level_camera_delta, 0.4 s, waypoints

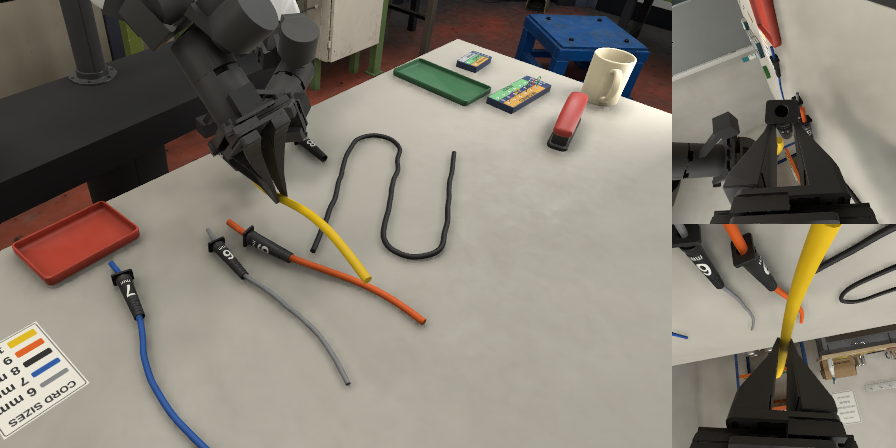R -47 399 528, 57 68 -47, 77 -24 59, 9. L -133 437 678, -28 27 -92, 29 94 18, 18. Camera 497, 4 64 76, 100 -6 0

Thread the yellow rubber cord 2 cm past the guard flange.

R499503509499499497491 L500500500500500500490
